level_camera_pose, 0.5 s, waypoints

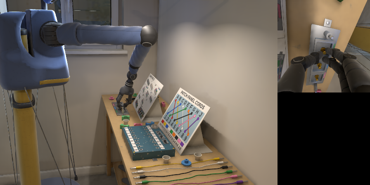R -116 659 1938, -28 95 9, -90 -23 -36, 0, tips 0 -12 177, 15 13 179, -15 5 176. Base. Camera 1566, 1 27 96, 100 -2 0
R471665734472595509410477464000t500500500i500500500m500500500 B500500500

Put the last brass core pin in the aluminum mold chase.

R471667734472595510409477465000t500507497i500490496
